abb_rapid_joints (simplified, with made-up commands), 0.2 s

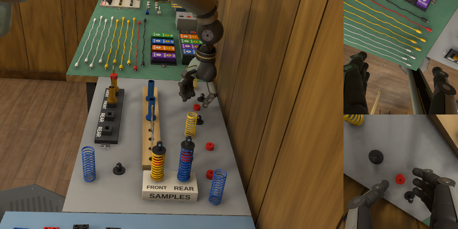R joints 98 19 -126 67 -60 22 22, 640 -186 863, -3 4 -100, -49 87 5, 48, tips 0 -33 145, 23 32 147, 0 32 147, -23 32 146. L joints 140 49 -130 123 -74 26 -114, 445 276 1079, 0 0 -100, 0 -100 0, 126, tips 0 76 145, 23 -74 147, 0 -74 147, -23 -74 147. Torso joints 748. Base. Camera 153 -1054 1451, 35 76 -55, 93 -37 8
T_ROB_R: MoveAbsJ [97.7,18.7,-126.5,66.7,-59.7,22.2,22.1], v10, fine, tool0;
T_ROB_R: g_MoveTo 47.9;
T_ROB_R: Set_thumb [0.0,-33.3,144.8];
T_ROB_R: Set_index [23.0,31.6,146.5];
T_ROB_R: Set_middle [0.0,32.3,146.6];
T_ROB_R: Set_ring [-23.0,31.6,146.3];
T_ROB_L: MoveAbsJ [140.2,49.1,-130.1,122.6,-74.1,26.2,-114.0], v10, fine, tool0;
T_ROB_L: g_MoveTo 126.1;
T_ROB_L: Set_thumb [0.0,75.7,144.9];
T_ROB_L: Set_index [23.0,-74.0,146.5];
T_ROB_L: Set_middle [0.0,-74.0,146.5];
T_ROB_L: Set_ring [-23.0,-74.0,146.5];
Set_torso [747.7];
Set_base [0.0,0.0,0.0];

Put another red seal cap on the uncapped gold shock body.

T_ROB_R: MoveAbsJ [96.7,18.4,-126.6,65.9,-59.1,21.8,21.9], v50, fine, tool0;
T_ROB_R: g_MoveTo 38.4;
T_ROB_R: Set_thumb [0.0,-28.4,144.8];
T_ROB_R: Set_index [23.0,26.8,146.5];
T_ROB_R: Set_middle [0.0,27.6,146.6];
T_ROB_R: Set_ring [-23.0,26.6,146.3];
Set_base [0.0,0.1,0.0];
